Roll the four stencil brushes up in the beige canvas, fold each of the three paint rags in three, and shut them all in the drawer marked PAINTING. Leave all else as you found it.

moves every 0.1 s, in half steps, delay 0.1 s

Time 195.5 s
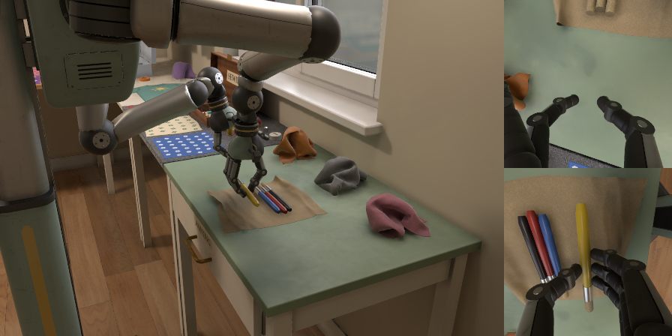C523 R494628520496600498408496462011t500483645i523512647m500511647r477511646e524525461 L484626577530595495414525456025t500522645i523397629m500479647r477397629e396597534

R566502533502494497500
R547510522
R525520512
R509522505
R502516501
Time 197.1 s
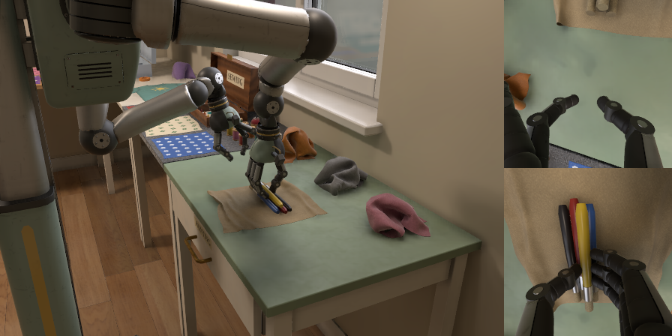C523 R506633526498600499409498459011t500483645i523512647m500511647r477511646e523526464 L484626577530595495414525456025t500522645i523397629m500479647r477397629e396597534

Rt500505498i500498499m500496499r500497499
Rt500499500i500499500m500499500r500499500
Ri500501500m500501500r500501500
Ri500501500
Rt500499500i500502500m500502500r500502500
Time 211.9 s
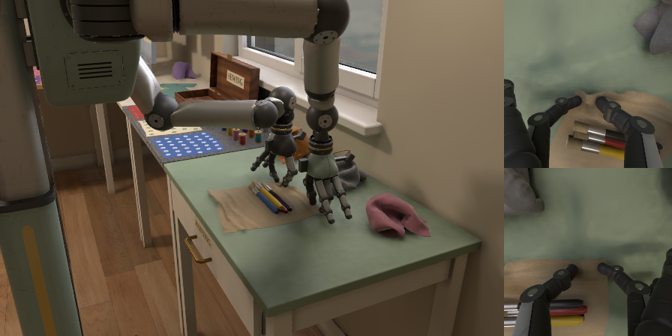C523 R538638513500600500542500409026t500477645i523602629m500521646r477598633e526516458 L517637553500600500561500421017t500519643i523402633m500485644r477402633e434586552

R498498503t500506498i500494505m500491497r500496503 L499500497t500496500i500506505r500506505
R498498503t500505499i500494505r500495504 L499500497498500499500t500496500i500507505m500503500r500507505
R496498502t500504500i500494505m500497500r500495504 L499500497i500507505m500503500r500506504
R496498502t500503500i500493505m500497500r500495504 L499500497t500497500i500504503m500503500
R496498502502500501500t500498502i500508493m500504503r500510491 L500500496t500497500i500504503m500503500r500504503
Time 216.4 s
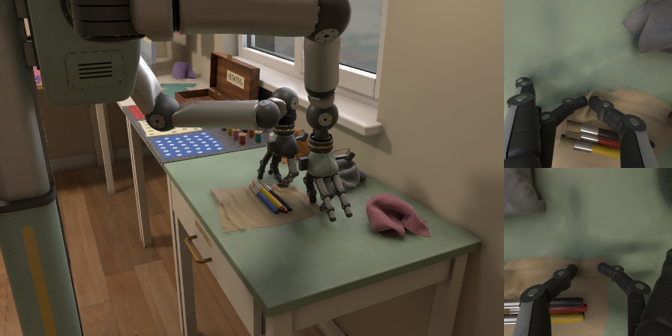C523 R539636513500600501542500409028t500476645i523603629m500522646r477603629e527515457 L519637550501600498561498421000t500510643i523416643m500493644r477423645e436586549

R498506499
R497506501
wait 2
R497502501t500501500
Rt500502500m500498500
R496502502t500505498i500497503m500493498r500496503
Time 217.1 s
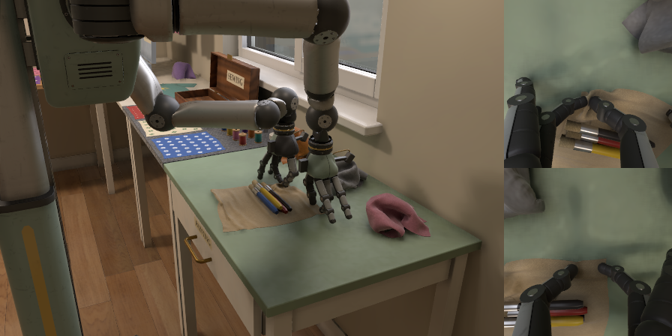C523 R539638513501600501542500409028t500477645i523603629m500522646r477602629e526516458 L519637550501600498561498421000t500510643i523416643m500493644r477423645e436586549

R496502502t500506498i500494505m500491497r500494505
R496502502t500506498i500494505m500492498r500494505
Ri500494505m500495499r500494505
R497500501t500503500i500494505m500497500r500494505
R496500502t500503500i500494505m500497500r500493505
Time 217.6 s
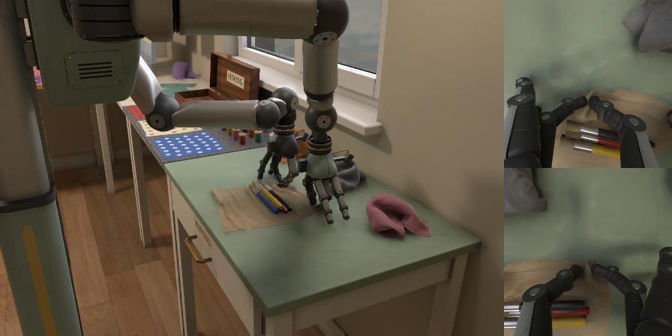C523 R538638514500600501542500409013t500483643i523597634m500513644r477596634e526516458 L519637550501600498561498421000t500510643i523416643m500493644r477423645e436586549

R496498502502500501500t500503500i500494504r500493504
Rt500503500i500496503m500497500r500495503
R499500502t500503500i500497502m500497500r500494504
R498500503t500503500i500496502r500493504
R496498502t500503500i500499501m500497500r500494503
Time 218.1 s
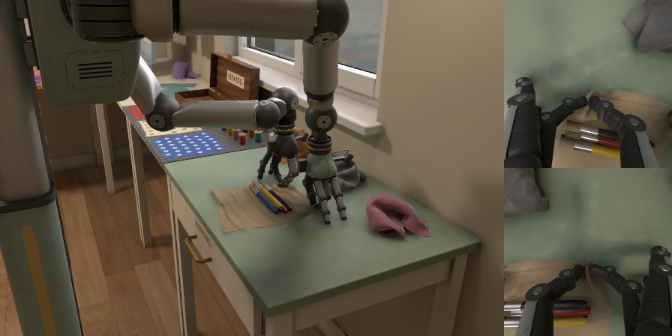C523 R538638515500600502542501409005t500486643i523590640m500509644r477588640e526517458 L519637550501600498561498421000t500510643i523416643m500493644r477423645e436586549

R496498502t500503500i500498501r500498501
Ri500497502m500497499r500498501
R496500502t500503500i500498501m500497499r500497501
R496498502i500498501r500498501
R496498502r500498501
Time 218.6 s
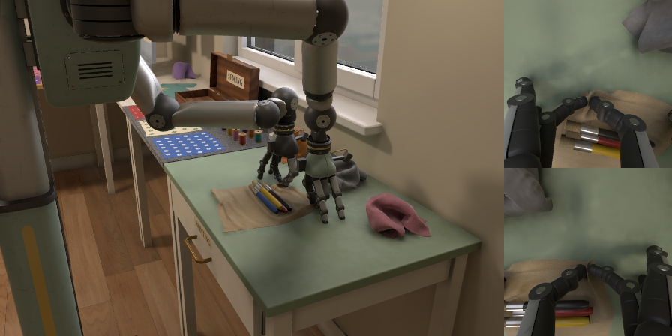C523 R537638516500600501542501409000t500489643i523585642m500507644r477581644e526517459 L519637550501600498561498421000t500510643i523416643m500493644r477423645e436586549

Rt500503500i500499501m500496499r500498501
Rt500503499i500498501
Ri500499500r500499500
Rt500503499i500502499m500495498r500499500
Ri500500499
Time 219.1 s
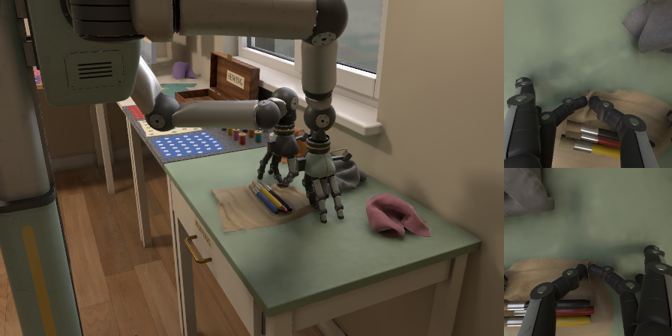C523 R537638516500600501542501409000t500490643i523583643m500508644r477578645e526517459 L519637550501600498561498421000t500510643i523416643m500493644r477423645e436586549

Ri500499500
R498496499i500499500 L498498499
Ri500497501
R500494500i500496502 L499496502
L497494501
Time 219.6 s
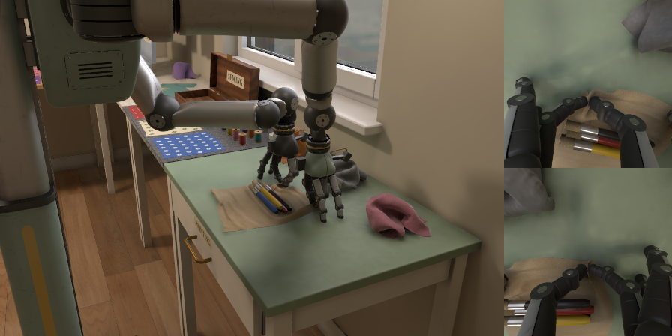C523 R537638516500600501542501409000t500490643i523582643m500508644r477578645e526516459 L519637550501600498561498421000t500510643i523416643m500493644r477423645e436586550

R497494501i500496502
L498496499t500496499
R498496499
hold
Lm500505499
R500498500 Lm500505498
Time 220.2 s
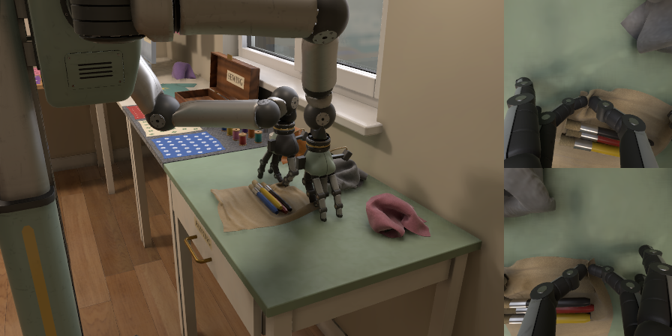C523 R537637516500600501542501409000t500490643i523578645m500508644r477578645e526516459 L519636550501600498561498421000t500510644i523416643m500492644r477423645e436586550

R502498501 L501498503
R505496503 L504496505m500506498
R509494505 L508494507
R512492507 L512492507t500495498
R512492507 L514492508
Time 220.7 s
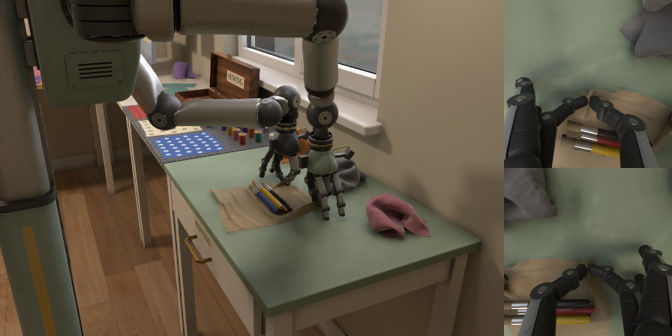C523 R539636517500600501541501409000t500490643i523578645m500508644r477578645e526516460 L521636551501600498561498421000t500510644i523416643m500493645r477423645e437585550

R513492505 L511494509
R513492505 L511494509500502500500
R512494507 L513494510501504498500
R510494506 L513494510501504498500
R511494504 L511494509500504500500
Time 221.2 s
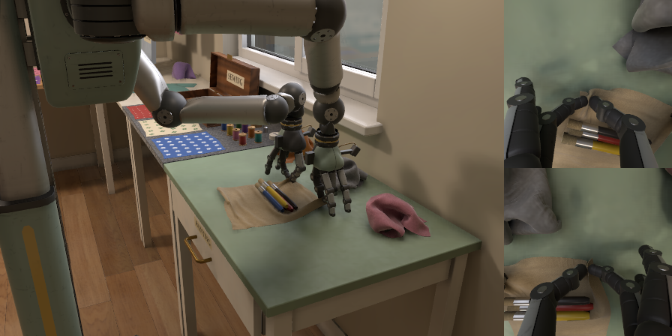C523 R543635519500600501542501409000t500490643i523578645m500508644r477578645e525515462 L525635554501600499560498420000t500510644i523416643m500493645r477423645e440583549

R511492504 L511492509500506500500
R510494506e497514505 L513492510500506500500
R510494506e497516505 L513494510500506500500
R510496503e496514502 L511494509500506500500
R508494502 L509494508
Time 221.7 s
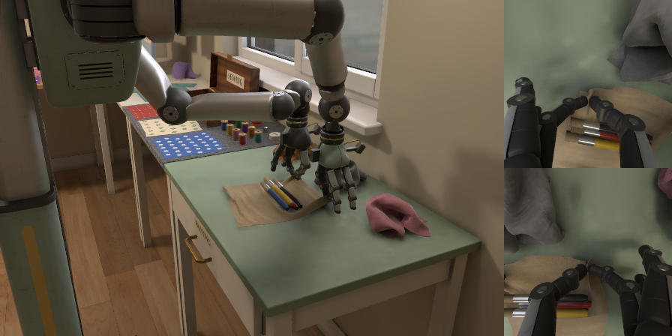C523 R547633520500600501542501409000t500490643i523578645m500508644r477578645e525517462 L529633556500600498555498417000t500510644i523416643m500493645r477423645e444581548

R503496502 L506496506501502498500
R502496504
hold
hold
hold
R495494497502500497500 L496494500502500497500
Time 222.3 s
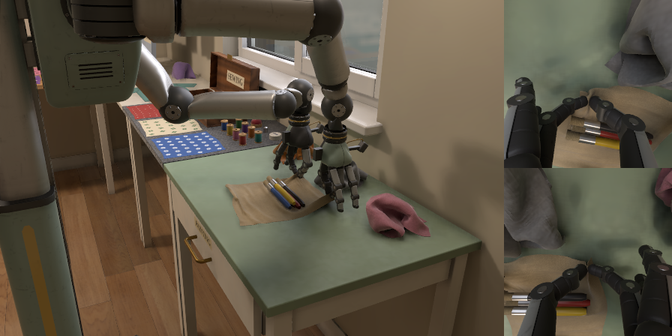C523 R548633521500600501542501409000t500490643i523578645m500508644r477578645e525517463 L530633557501600499554498416000t500510644i523415643m500493645r477423645e445580548

R490488497503500495500 L494492499503502495500
R487482495505500491500 L491488500503502490500
R485480494507500488500 L489486499505502487500
R483478493506500485500 L486486497508504486500
R482478495505502487500 L487484495508504486500
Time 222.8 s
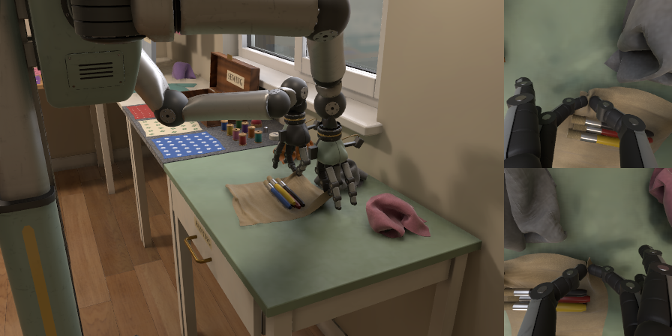C523 R546630520506600505542502409000t500490643i523578645m500508644r477578645e527514458 L529631557508600501553497415000t500510644i523415643m500493645r477423645e441583550

R481480494505502487500 L485486498505502487500
R481480494506500485500 L486486497505502487500
R479482493506500485500 L484488496508502486500
R477484492508500486500 L481488494508502486500
R477486492508500486500 L478488494506502485500
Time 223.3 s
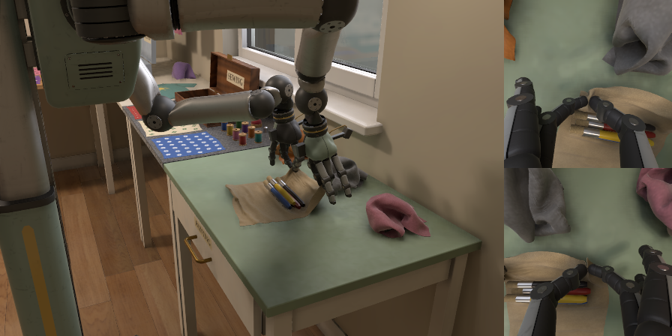C523 R542625519520598510541501409000t500490643i523578645m500508644r477578645e528510452 L526628556521598508550496413000t500510644i523415643m500493645r477423645e432587553

R475486491506500485500 L481490494506502485500
R475490491506500485500 L481490494508502486500
R475492491505502487500 L478492494508502486500
R474494490505502487500 L478494494507502488500
R473494491505500487500 L479496493507502488500
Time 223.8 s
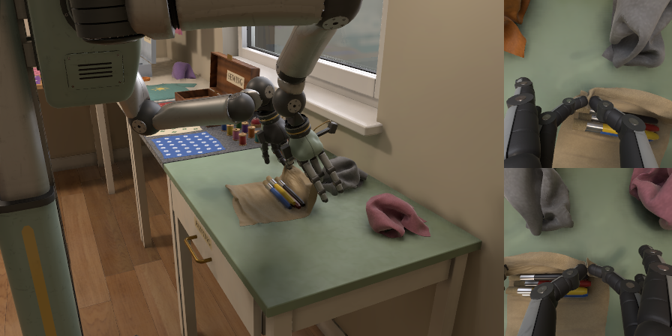C523 R536622516532593517541502409000t500490643i523578645m500508644r477578645e529508448 L521625555534593514548496412000t500510644i523415643m500493645r477423645e421591556

R473498491505500487500 L477498492507502488500
R473500491505500487500 L476498493505502487500e466510483
R474502490505500487500 L479500493505502487500e464510475
R474502490507500488500 L480502491507500488500e462510478
R474504490506500490500 L479504493507500488500
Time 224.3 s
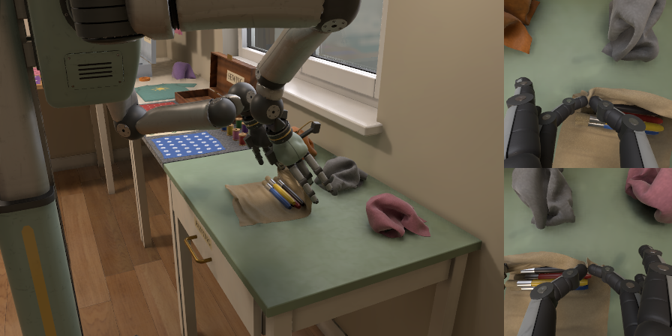C523 R529622514544587521542501409000t500490643i523578645m500508644r477578645e529510449 L516625553545588518545495411000t500510644i523415643m500493645r477423645e411594555

R474506492504500489500 L479504493506502490500
R479506493503500490500 L482502495505502491500
R485504494504500493500e497520501 L488500498504500493500
Re498516495 L492500498
L497500498501500498500e495500493
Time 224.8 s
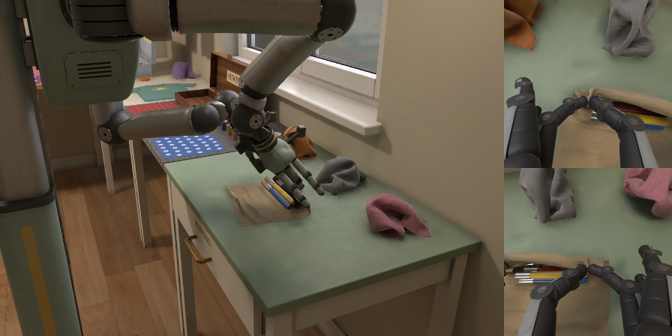C523 R524623512551582525542502409000t500490643i523578645m500508644r477578645e528515452 L511626552552582522544496411000t500510644i523415643m500493645r477423645e401596550

L500498500
hold
R496498500
hold
hold
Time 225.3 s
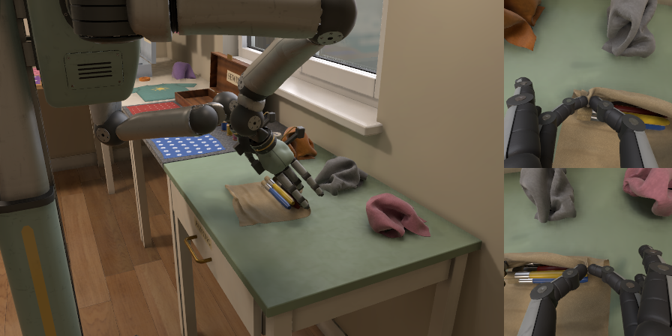C523 R524623512551582526542502409000t500490643i523578645m500508644r477578645e528515452 L511626552553582523544496410000t500510644i523415643m500493645r477423645e401596549

R495502497501500498500 L495500497501500498500
R491504495501502494500 L490502497502500497500
R485506494502502492500 L487504495504502493500
R481508494503500490500 L485504494505502491500
R482510492503500490500 L483504493505500491500
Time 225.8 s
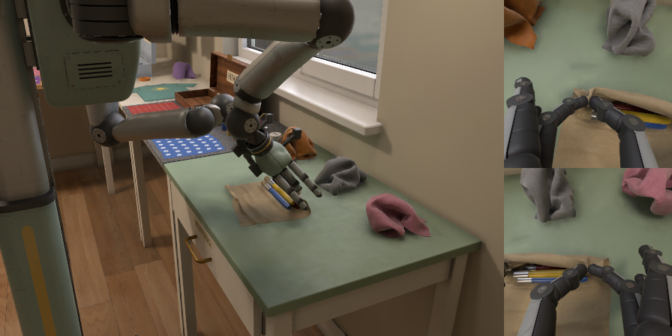C523 R522624511554580526541502409000t500490643i523578645m500508644r477578645e527518454 L510627551555580524544496410000t500510644i523415643m500493645r477423645e397596548

R482510492506500490500 L483504493506500490500
R482512492506502490500 L483506493506502490500
R483512490503502490500 L482508492505502491500
R483510493503500490500 L481508494505500491500
R482510492505500491500 L482506492505500491500
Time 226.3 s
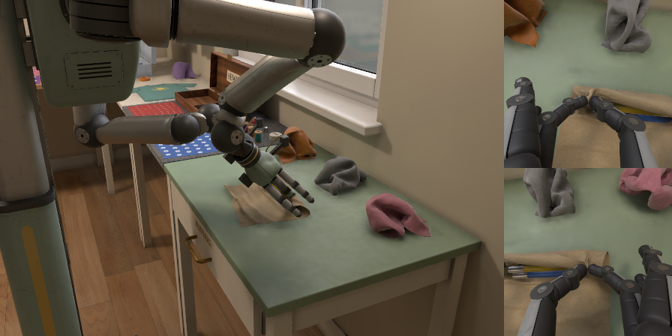C523 R518627509561574529541502409000t500490643i523578645m500508644r477578645e525527457 L506629549562574527543497410000t500510644i523415643m500493645r477423645e387596546

R482510492505500491500e483558493 L480506491505502491500
R482512492503500490500e483574481 L480506491505502491500
R484510496504500493500e484574452 L484504491504500493500
R489506496503500495500e485566429 L490504494503500495500
R498502492500502496500e495542449 L495502497
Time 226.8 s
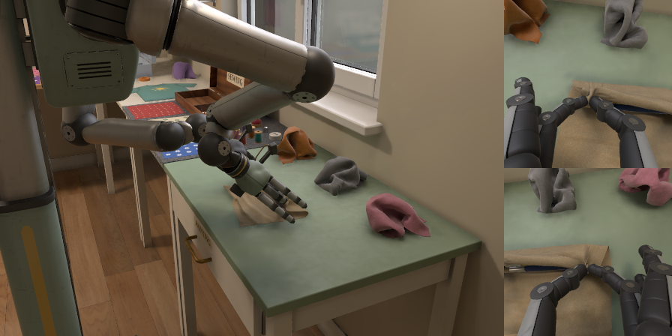C523 R514630508566568532542502409000t500490643i523578645m500508644r477578645e521543453 L501630547567568529542498409000t500510644i523415643m500493645r477423645e379595547

Re499512486
hold
hold
hold
hold
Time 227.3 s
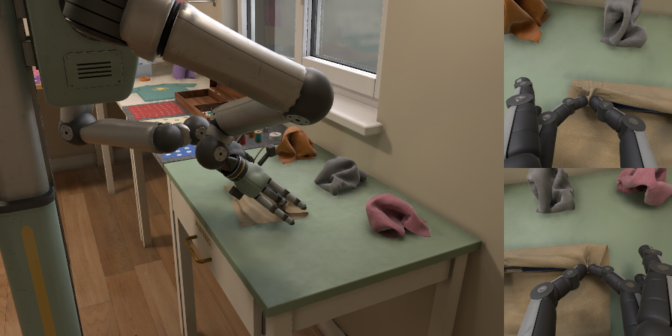C523 R514631507567567532541501409000t500490643i523578645m500508644r477578645e520549446 L501631547568567530542498409000t500510644i523415643m500493645r477423645e378595547

R497496498
hold
hold
hold
R496498500499500502500e507492504 L497500498501500503500
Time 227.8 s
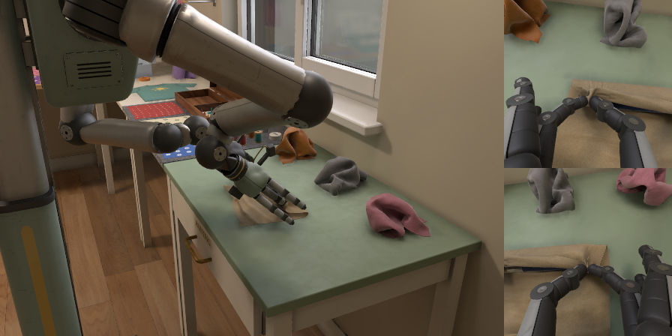C523 R513630507567567532541502409000t500490643i523578645m500508644r477578645e519550445 L501631547568567530542498409000t500510644i523415643m500493645r477423645e378595547

R494500499497500505500e508486502 L492502498499500506500
R494502499492500509500e509482505 L490502497499500511500
R492504498491500511500 L489502496497500514500
R492506498491500511500 L489504496497500514500
R492506498490500513500 L489506496498500515500
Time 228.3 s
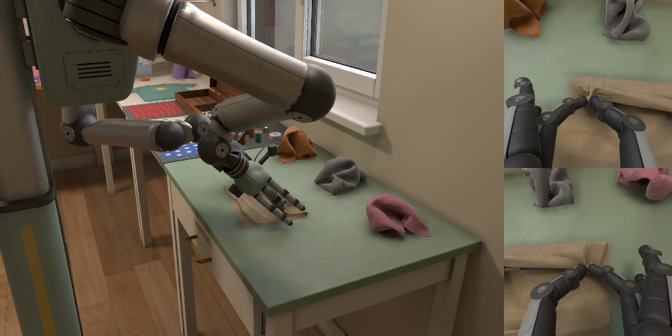C523 R513631507563572529541500409000t500490643i523578645m500508644r477578645e521547445 L499632546563572529542500409000t500510644i523415643m500493645r477423645e380595545

R492506498490500513500 L487506495498500515500
R492506498492500514500 L490504494496498516500
R494506499493500512500 L489506496496498516500
R494506499493500512500 L490506494497500514500
R494504499494500510500 L491504495496500511500
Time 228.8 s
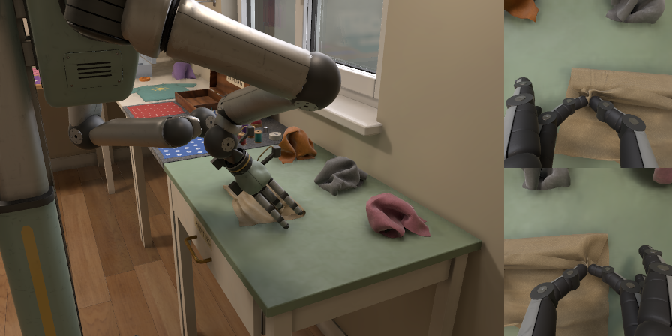C523 R511634506554581523541498409000t500490643i523578645m500508644r477578645e523542446 L496634545552581527542503409000t500510644i523415642m500493645r477423645e387596542

R496500500495500509500 L495502497497500510500e518504485
L496502500
hold
hold
hold
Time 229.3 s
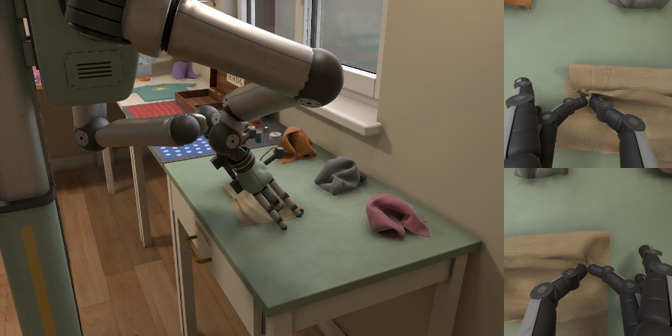C523 R510635506549585520541497409000t500490643i523578645m500508644r477578645e523541446 L495635545547585525542504409000t500510644i523415642m500493645r477423645e390597539

hold
R498500499
Rt500502499i500501499m500496499r500501500 L498498499t500496499i500497498m500505498r500497499
R498498499t500502500i500503498m500497500r500503499 Lt500498500i500489492m500501500r500489494
Rt500501500i500505497m500498500r500505498 Lt500504500i500483487m500495501r500484491
Rt500498500i500512493m500502500r500512493 Lt500506501m500493502r500482489
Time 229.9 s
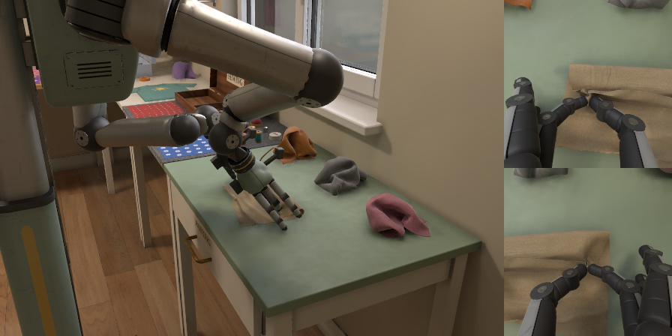C523 R510635506549585520541497409000t500490644i523578645m500508645r477579645e523541445 L495635545547585525542504409000t500510644i523414642m500493645r477419644e390597539

Rt500495501i500515491m500506501r500517489 Lt500507501i500489491m500493502r500484489
Rt500494501i500519488m500507502r500517488 Lt500504501i500493494m500496501r500489492
Ri500515490r500513491 Li500496496
Rm500503501r500508494 Li500496496
R497496501t500496500m500503500 Lt500503500i500497497m500497500
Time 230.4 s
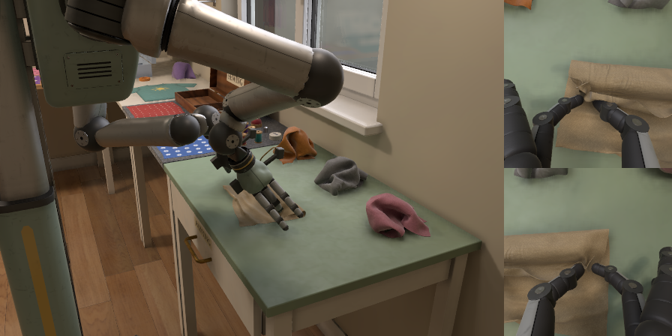C523 R510635506549585520541497409011t500485645i523600632m500513647r477598633e523541445 L495635545547585525542504409012t500516645i523400631m500486647r477398630e390597539

Rt500496500m500504500 Lm500496500
Ri500501499 Lt500503500m500497500
hold
Li500496496r500498498
hold
Rt500497500i500502498m500503500 L498496499t500503500m500497500
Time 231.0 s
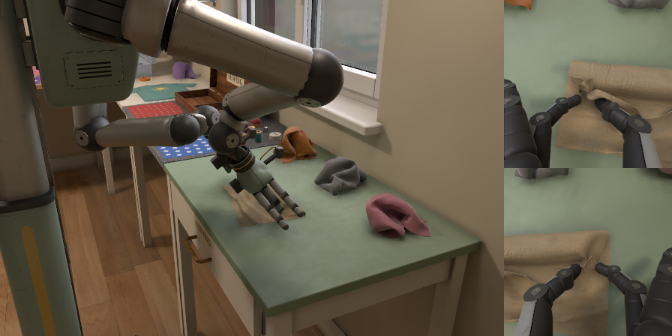C523 R510635506549585520541497409020t500481645i523601631m500518647r477602630e523541446 L495635545547585525542504409019t500519645i523400632m500483647r477399630e390597539

R498498499 Lt500504500e497500485
Rt500497500 Lm500497500
hold
hold
hold
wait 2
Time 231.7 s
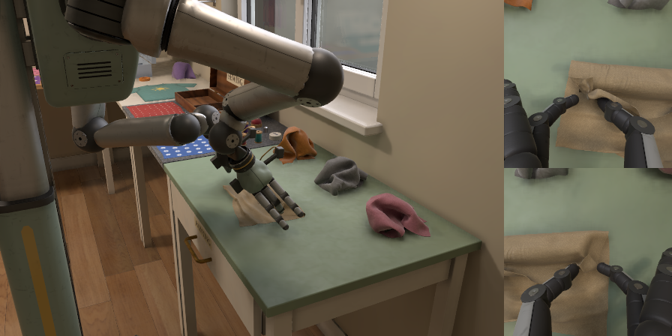C523 R510635506549585520541497409026t500478645i523601631m500521647r477602630e523541446 L495634545547585525542504409026t500523645i523400632m500479647r477399631e390596537

Le504502521
Le516502562
Le529498599
Le535492605
Le535486596
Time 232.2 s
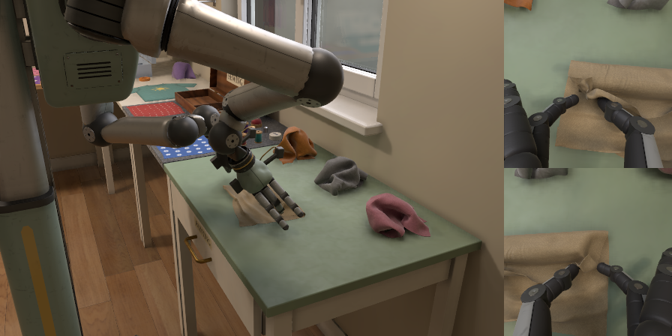C523 R510635506549585520541497409026t500478645i523601631m500521647r477602630e523541446 L495634544547585525542504409026t500523645i523400632m500479647r477399631e393596549

L498498499e536480587
Le544472605
L498498503500500500500e534470586
Le529468583
Le516472564
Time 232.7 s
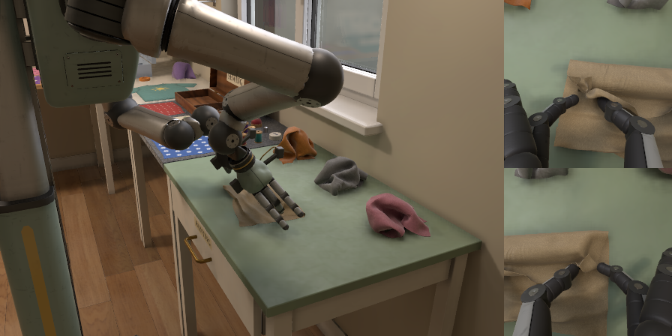C523 R510635506549585520541497409026t500477645i523601631m500521647r477602630e523541446 L495635545547585525542504409026t500523645i523400632m500479647r477399631e402591570

Le503480543
Le496482535
Le491486527
Le490490522
Le487492518
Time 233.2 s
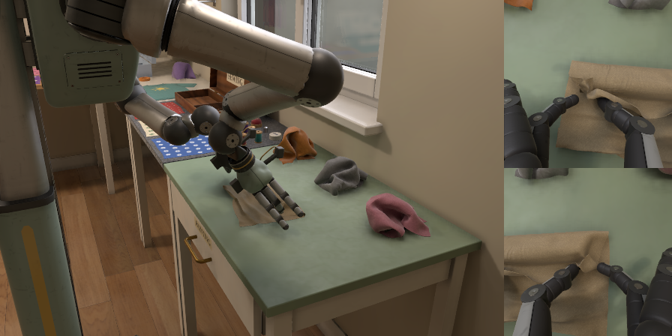C523 R510635506549585520541497409026t500477645i523601631m500521647r477602630e523541446 L495634545547585525542504409026t500523645i523400632m500479647r477399631e405584585

Le487492515
Le486494513
R497496498 L497496498
R493494496 L492494498
R490488494e501492510 L487488495
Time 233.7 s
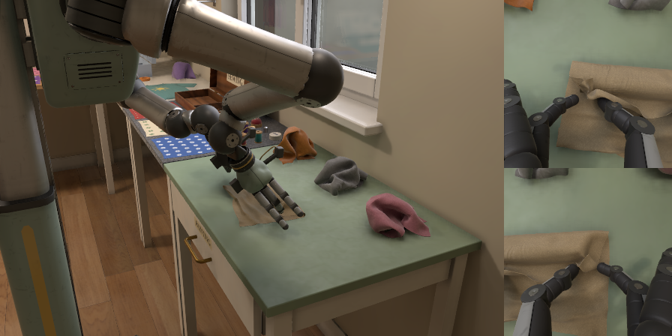C523 R510634506549585520541497409026t500477645i523601631m500521647r477602630e523541446 L495634545547585525542503409026t500523645i523400632m500479647r477399631e404581590

R486482492e504480521 L481480496
R487474490502504504500e508462523 L479472500
R487464490505512512500e515450511 L476464505e497480526
R491458492506516517500e517442498 L476460509e490480526
R496458495505520519500e516440493 L478460515e484484521
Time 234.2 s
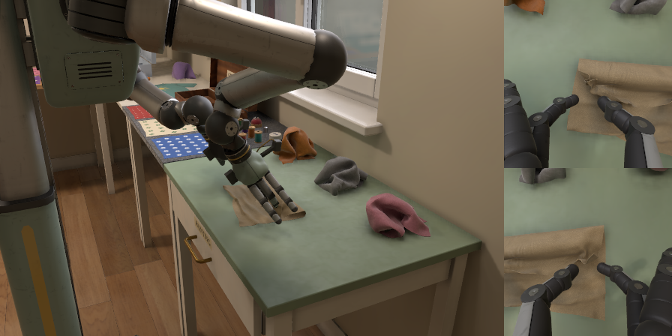C523 R507628504545587519536502407026t500477645i523601631m500521647r477602630e525534449 L490627546547585525541503409026t500523645i523400632m500479647r477399631e405576596

R498466499504524518500e512444500 L478466518e472492514
R502474505502528517500e506448513 L481474526e459498507
R502484508499530518500e503452520 L483482530e453504498
R505486512499532518500e501456519 L485486531498500499500e451508493
R507488511500532516500e501464514 L486488529e450512487
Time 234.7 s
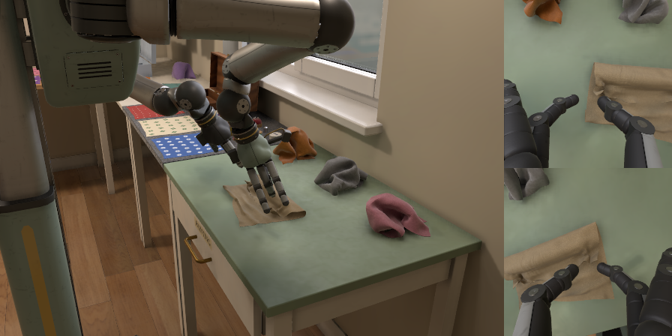C523 R507621505534593511511508401026t500477645i523601631m500521647r477602630e528519452 L485620552547585524541503409026t500523645i523400632m500479647r477399631e396573600

R507488511500532516500e497474510 L488488530
R506488510500530516500e502472505 L488486530
R507488511500530516500e502472505 L487486532
R508490509498532515500 L487488532498500499500
R507488511500532516500 L488488530
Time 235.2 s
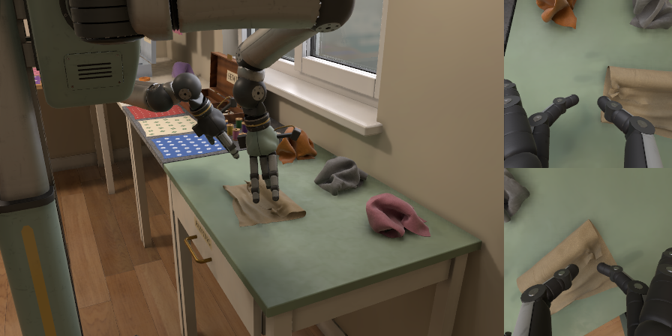C523 R509618508522597502480507402026t500477645i523601631m500521647r477602630e528511454 L482617561547585523541502409026t500523645i523400632m500479647r477399631e383577595

R507488508500532516500 L487488532
R508488509500532516500 L488486533
R508490509500532516500 L487488532501498498500
R508490509500532516500 L487488532e472528415
R508488509500532516500 L486488533
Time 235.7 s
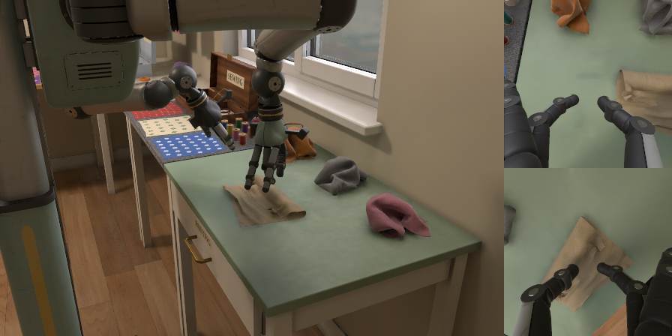C523 R511615511507600497450501413026t500477645i523601631m500521647r477602630e528511452 L478614570548585522541500409026t500523645i523400632m500479647r477399631e370585577

R508488509500532516500 L487488532500500500500
R507490508498528515500e501492503 L489488531
R506492506500522512500e500482504 L490492522e508514440
R504494505501516507500e499486502 L492494518e507506460
R499496502 Le504502481
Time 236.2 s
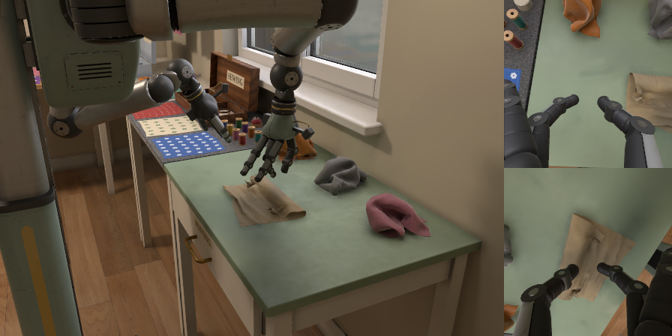C523 R513613514493600497430493429026t500477645i523601631m500521647r477602630e528509451 L475611578548585521541500409026t500523645i523400632m500479647r477399631e368592553

L497498501
R498498499
hold
hold
hold
R499500497 L500498496
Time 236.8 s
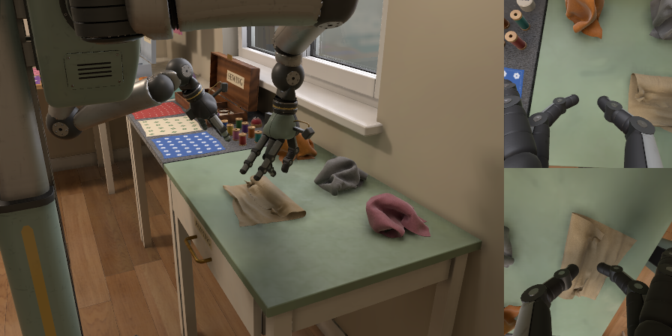C523 R513613514492600497429492430026t500477645i523601631m500521647r477602630e528509451 L475611579548585522541500409026t500523645i523400632m500479647r477399631e368592551

hold
hold
R493502496500494500500 L501502489499500502500
R487506490501486498500 L502506480498500503500
R480510486503478499500 L501510473496500507500
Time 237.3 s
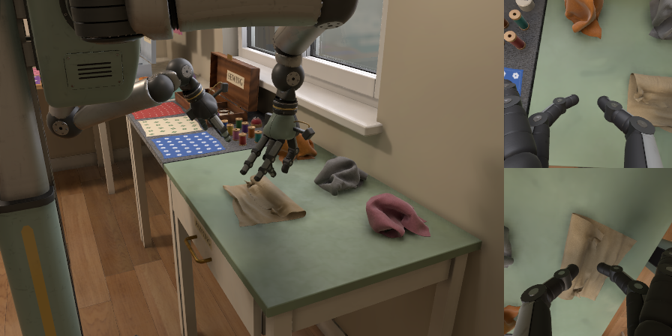C523 R513613513492600496430492429026t500477645i523601631m500521647r477602630e528509451 L475611577548585522541500409026t500523645i523400632m500479647r477399631e368592555

R474512485504472498500m500501500 L502514464495500509500
R470514483504468498500 L504514461495500509500
R471514481504468498500 L504514461494500510500
R471514481503470499500 L504514461494500510500
R471514481501470498500 L504514461496500511500
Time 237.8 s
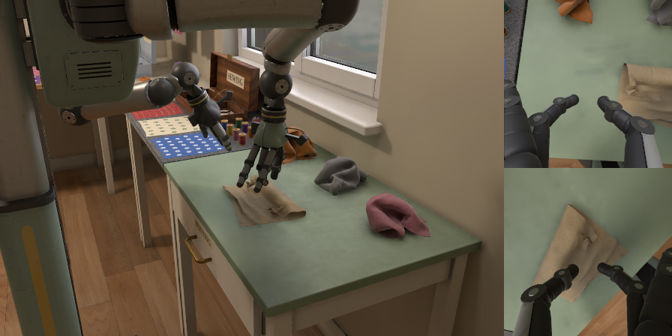C523 R507617510495600498451495413026t500477645i523601631m500521647r477602630e529510450 L476615569541590519542500409026t500523645i523400632m500479647r477399631e371588571

R473514482502468497500 L504514461496500511500
R473514482504468498500 L504514461494500510500
R473514482504470498500 L505514459494502510500
R471514481504470498500t500499500 L504516461494500510500m500499500
R471514481503468499500 L504516461494500510500
